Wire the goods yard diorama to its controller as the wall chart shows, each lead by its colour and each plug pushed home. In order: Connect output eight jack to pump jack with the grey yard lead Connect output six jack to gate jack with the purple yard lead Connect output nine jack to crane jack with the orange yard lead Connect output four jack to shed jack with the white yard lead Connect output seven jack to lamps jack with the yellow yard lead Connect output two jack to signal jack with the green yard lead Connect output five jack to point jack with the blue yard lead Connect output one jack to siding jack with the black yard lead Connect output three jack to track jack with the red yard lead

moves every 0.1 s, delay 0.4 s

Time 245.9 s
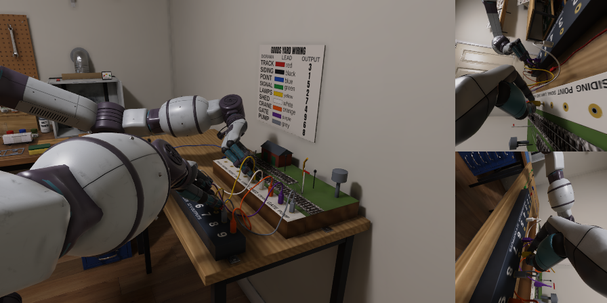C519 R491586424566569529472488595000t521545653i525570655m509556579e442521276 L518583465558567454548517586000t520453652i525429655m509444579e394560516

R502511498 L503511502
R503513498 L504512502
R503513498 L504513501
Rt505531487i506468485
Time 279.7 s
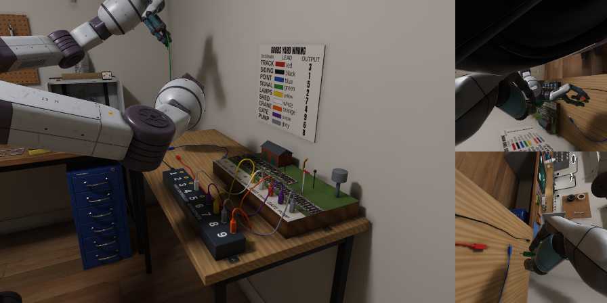C519 R443574561512571569401503514010t522537653i523579655m509554592e453543412 L437488573554582481533500595000t519455653i529431655m509444578e337499569

Rt500504500i500495500
Rt500505500i500495500
Rt501504499i501496499
Rt501512496i502488495m500500497
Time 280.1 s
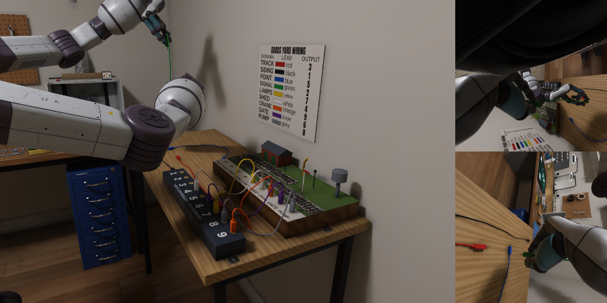C519 R443574561512571569401503514002t521541653i524573655m509554593e453543413 L437488573555582481533500595000t519455653i529431655m509444578e337499569

Rt502519493i504480492m500499496
Rt502521492i504479491
Ri504478492m500500496
Ri503478491m500500496
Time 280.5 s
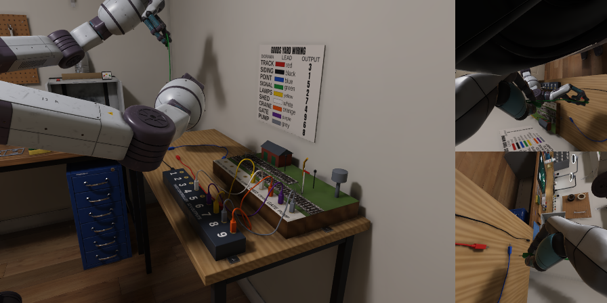C519 R443574561512571569401503514000t521543653i524571655m509554592e453543413 L437488573555582481533500595000t519455653i529431655m509444578e337499569

Rm500500496
Rt504519493m500500496
hold
Rt503515495i502483494m500500498
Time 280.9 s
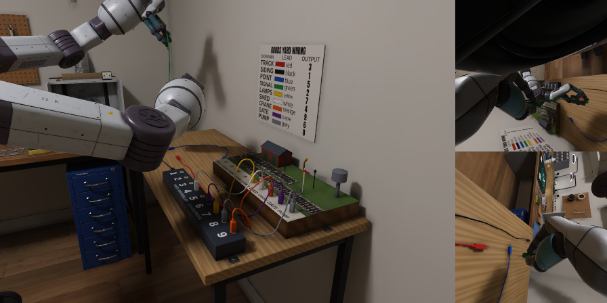C519 R443574561512571569401503514000t521545652i526571655m509554587e453543413 L437488573555582481533500595000t519455653i529431655m509444578e337499569

Rt501505498i501494498m500500501
Rt499500500i500501500m500500502
Rt500499500
Ri500501500
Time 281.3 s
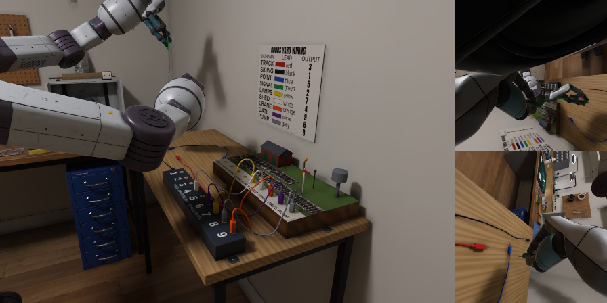C519 R443574561512571569401503514000t521545652i526571655m509554583e453543413 L437488573555582481533500595000t519455653i529431655m509444578e337499569

Rt500499500
Rt500497500i500502500
Rt501493500i499508499m500500503
Rt501489500i497511499m500500505
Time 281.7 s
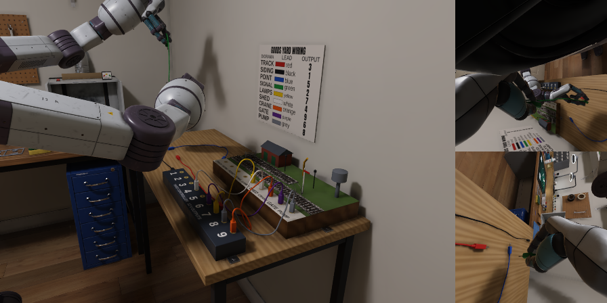C519 R443574561512571569401503514000t520543653i526573655m509554585e453543413 L437488573555582481533500595000t519455653i529431655m509444578e337499569

Rm500500506
Rt500495500i498505500m500500505
hold
hold
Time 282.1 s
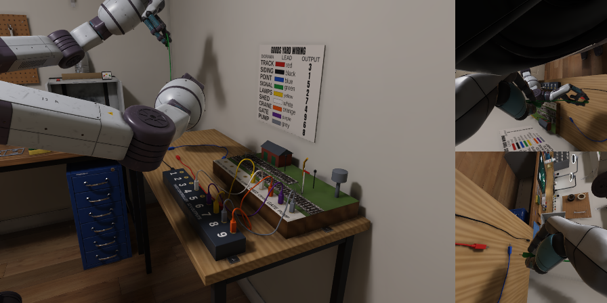C519 R443574561512571569401503514009t521537653i525579655m509554587e453543413 L437488573555582481533500595000t519455653i529431655m509444578e337499569

Rm500501501
hold
hold
hold
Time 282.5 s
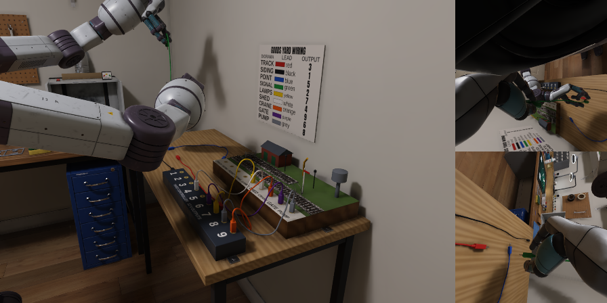C519 R443574561512571569401503514017t521532653i523584654m509554592e453543413 L437488573555582481533500595000t519455653i529431655m509444578e337499569

hold
R501500503t501502500i500498500
R502500505t500503500i500496500
hold
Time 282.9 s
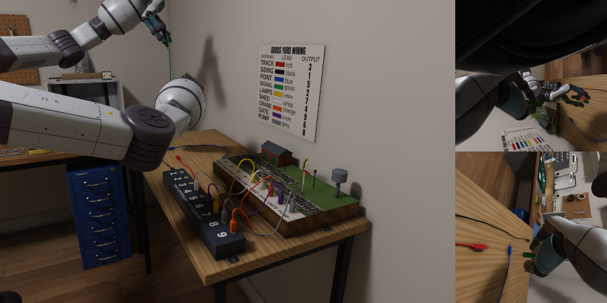C519 R443574561512571569401503514017t521532653i523584654m509555593e453543413 L437488573555582481533500595000t519455653i529431655m509444578e337499569

Rt500503500i500496500
Ri500496500
Rt500503500i500496500
R500500500i500496500
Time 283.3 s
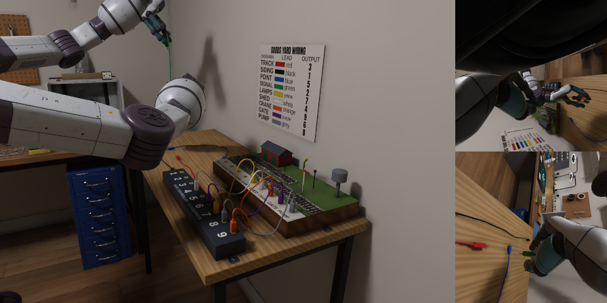C519 R443574562512571569401503514014t521534653i523581655m509555593e453543414 L437488573555582481533500595000t519455653i529431655m509444578e337499569

Rt500503500i500496500
Ri500496500
Rt500503500i500496500
Ri501496500
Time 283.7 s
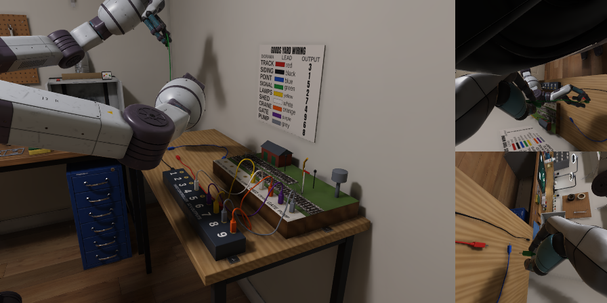C519 R443574562512571569401503514009t521537653i524577655m509555593e453543414 L437488573555582481533500595000t519455653i529431655m509444578e337499569

Rt500503500i501496500
Rt500503500i501495500
Rt500499500i500499500
Rt501506498i501493497m500500499
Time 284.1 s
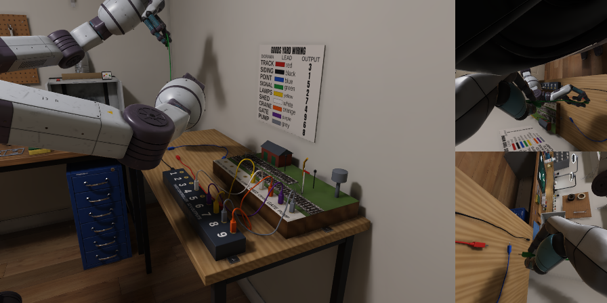C519 R443574562512571569401503514003t521540653i524572655m509555593e453543414 L437488573555582481533500595000t519455653i529431655m509444578e337499569

Rt501515496i502485494m500499496
Rt502522493i503480492
Rt502520493m500500496
Rt503520494i504480492m500500496
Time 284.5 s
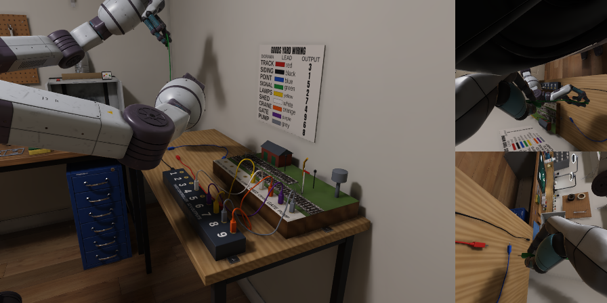C519 R443574562512571569401503514002t522540653i525570655m509555593e453543414 L437488573555582481533500595000t519455653i529431655m509444578e337499569

Ri504479492m500500496
Rm500500496
Ri502479491m500500496
hold
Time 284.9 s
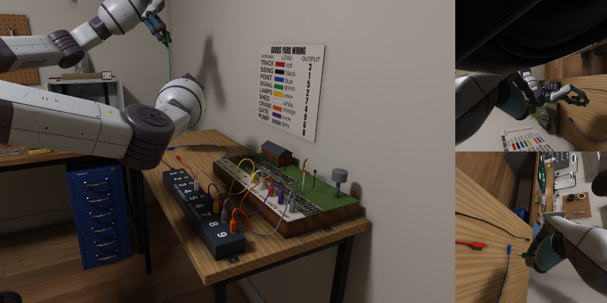C519 R443574562512571569401503514000t521543652i525569655m509554588e453543414 L437488573555582481533500595000t519455653i529431655m509444578e337499569

Rt503519493m500500496
hold
hold
R499499498i504480492m500501498 L501500500
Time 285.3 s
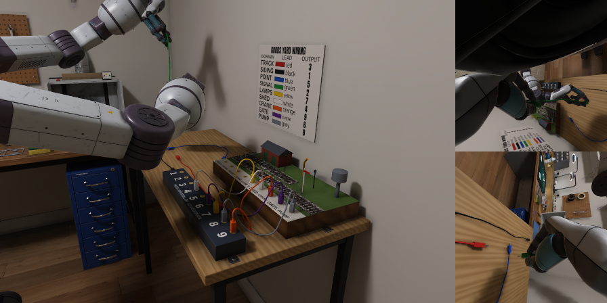C519 R443574562512571569401503514000t521543653i525569655m509554583e453543414 L437488573555582481533500595000t519455653i529431655m509444578e337499569

R496492488500502500500e510497484 L505500500
R493485475500504501500e517496470 L511500499500501500500
R491478463500506501500e522494460 L517500496500502500500
R491475456499507501500 L521500493500503500500
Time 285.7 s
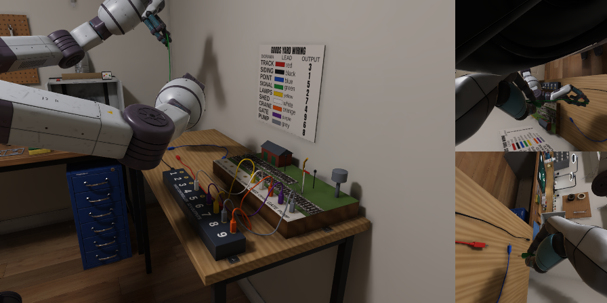C519 R443574562512571569401503514000t521543652i525569655m509555580e453543414 L437488573555582481533500595000t519455653i529431655m509444578e337499569

R492475453499508501500 L524502492500503499500
R494475453499509502500 L525503490500503499500
R495479451499509502500e516488451 L527504488500503499500e521493492
R498482450499509502500t504519493m500501500e514488450 L529503485500503499500e519487492
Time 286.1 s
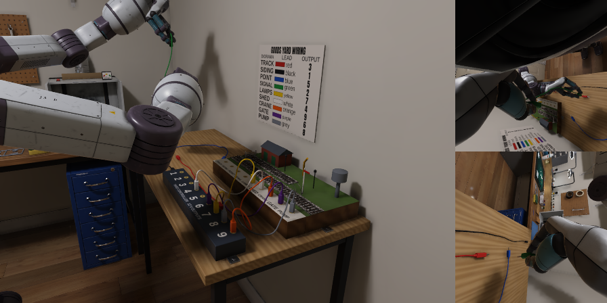C519 R440566548518572567403503523000t521543652i527569655m509555579e461540398 L443488572554582479535501594000t519455653i529431655m509444578e344498567

R501488448499509501500e511491449 L531503482500502499500e522489490
R504494447499510501500e508496448 L534505479500502499500e527495488
R510497447499510502500e505497447 L535505476500503499500e529497485
R515499449498509502500e502497447 L535506473500503499500e528498485
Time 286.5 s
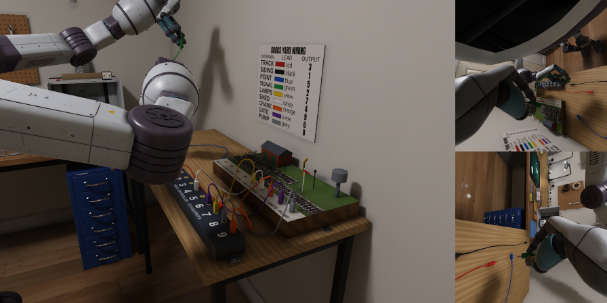C519 R438557527526573564407501536000t521543652i527569655m509555578e469535377 L455489567554581476540501592000t519455653i529431655m509444578e354495563

R520499451498508502500t505519494i501479491e499496448 L536506469500502499500e527499485
R522499453499508501500 L536508465500502499500e528502484
R523499457499509501500 L534510461500503499500e527504484
R523500462498509501500 L533511459500503499500e525505484
